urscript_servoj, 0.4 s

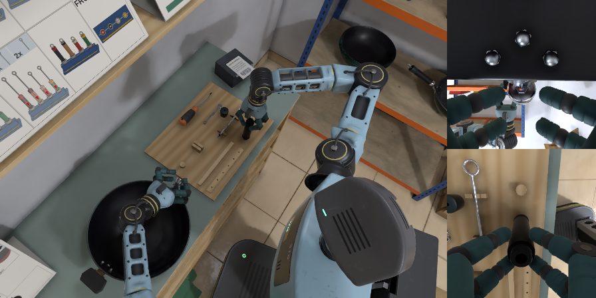R joints 65 103 -71 126 -89 83 38, 329 -414 125, -1 0 -100, -97 23 0, 18, tips 19 -18 130, 19 16 129, -19 16 129, -19 -15 129. L joints 74 18 -96 71 -27 48 -1, 468 -127 119, -24 -89 -37, 96 -26 0, 30, tips 19 24 110, 19 -22 109, -19 -22 109, -19 22 109. Torso joints 724. Base. Camera 275 225 1090, 9 -46 -88, -93 -36 9
servoj([1.1349, 1.8010, -1.2383, 2.2063, -1.5515, 1.4439, 0.6572]) # right
rq_move(215) # right
set_thumb([0.019, -0.018, 0.130]) # right
set_index([0.019, 0.016, 0.129]) # right
set_middle([-0.019, 0.016, 0.129]) # right
set_ring([-0.019, -0.015, 0.129]) # right
servoj([1.2944, 0.3150, -1.6763, 1.2313, -0.4709, 0.8400, -0.0181]) # left
rq_move(187) # left
set_thumb([0.019, 0.024, 0.110]) # left
set_index([0.019, -0.022, 0.109]) # left
set_middle([-0.019, -0.022, 0.109]) # left
set_ring([-0.019, 0.022, 0.109]) # left
set_torso([0.724])
set_base([0.000, 0.000, 0.0000])

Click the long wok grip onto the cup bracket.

servoj([1.0368, 1.7583, -1.3351, 2.1775, -1.6663, 1.2826, 0.6811]) # right
rq_move(186) # right
set_thumb([0.019, -0.024, 0.132]) # right
set_index([0.019, 0.023, 0.131]) # right
set_middle([-0.019, 0.023, 0.131]) # right
set_ring([-0.019, -0.023, 0.131]) # right
servoj([1.2849, 0.2915, -1.6784, 1.2191, -0.4753, 0.8253, -0.0189]) # left
rq_move(176) # left
set_thumb([0.019, 0.026, 0.110]) # left
set_index([0.019, -0.026, 0.110]) # left
set_middle([-0.019, -0.025, 0.110]) # left
set_ring([-0.019, 0.026, 0.110]) # left
set_base([0.000, 0.000, 0.0001])
